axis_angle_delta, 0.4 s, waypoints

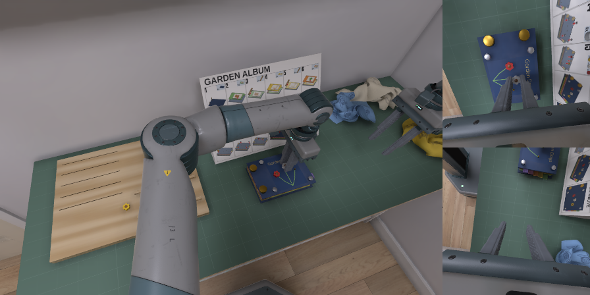R 469 -465 939, 0 26 -97, 100 0 0, 50. L 526 -189 869, 0 0 -100, 100 -1 0, 19. Base. Camera 223 143 1522, 54 -19 -82, -32 -95 1

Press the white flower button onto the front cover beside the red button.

right position: 0.0 0.0 0.0
left position: 0.0 0.0 -0.5; gripper: 0.0
base: 0.0 0.0 0.0
